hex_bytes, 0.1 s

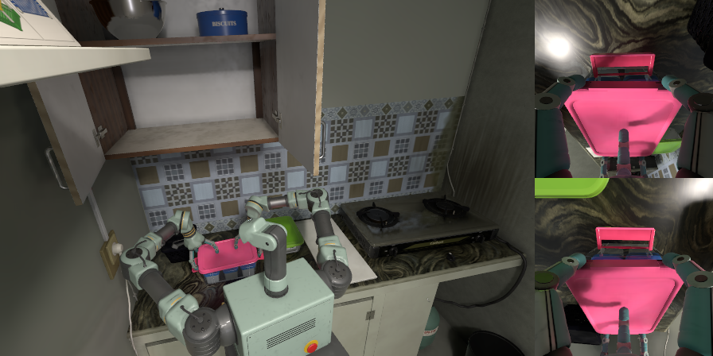R -123 881 1079, -17 99 3, -30 -3 -95, 118, tips 0 -67 146, 59 34 147, -58 34 146. L -346 892 1029, 23 97 12, -66 7 74, 118, tips 0 67 147, 59 -34 146, -58 -34 147. Base. Camera 1864, -2 43 90, 100 4 0

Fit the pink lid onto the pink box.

8097F38397BC7FD80F4608008008008008008008008008007FB80981981B83D7F13058008008007F48017FD800800800800800800
